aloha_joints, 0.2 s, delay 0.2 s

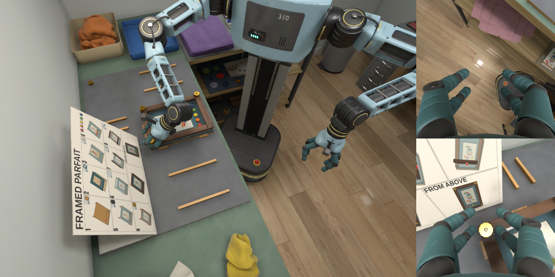R joints 80 36 -106 85 -134 90 35, 562 -301 861, 28 -60 -74, -91 -42 -1, 34, tips 18 -25 131, 19 25 131, -19 25 131, -19 -25 131. L joints 69 87 -84 129 -109 68 -53, 403 314 904, 24 -4 -97, -17 -99 0, 55, tips 19 35 131, 19 -35 131, -19 -35 131, -19 35 131. Torso joints 706. Base. Camera 908 134 1636, -49 -24 -84, -43 90 -1
[1.197, 1.511, -1.458, 2.259, -1.906, 1.181, -0.930, 0.49, 0.019, 0.035, 0.131, 0.019, -0.035, 0.131, -0.019, -0.035, 0.131, -0.019, 0.035, 0.131, 1.391, 0.622, -1.843, 1.489, -2.334, 1.571, 0.609, 0.30, 0.018, -0.025, 0.131, 0.019, 0.025, 0.131, -0.019, 0.025, 0.131, -0.019, -0.025, 0.131, 0.706, 0.000, 0.000, 0.000]

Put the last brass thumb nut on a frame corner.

[1.197, 1.511, -1.458, 2.260, -1.907, 1.182, -0.929, 0.50, 0.019, 0.036, 0.131, 0.019, -0.036, 0.131, -0.019, -0.036, 0.131, -0.019, 0.036, 0.131, 1.474, 0.783, -1.829, 1.658, -2.323, 1.607, 0.544, 0.51, 0.018, -0.037, 0.131, 0.019, 0.037, 0.131, -0.019, 0.037, 0.131, -0.019, -0.037, 0.131, 0.706, 0.000, 0.000, 0.000]
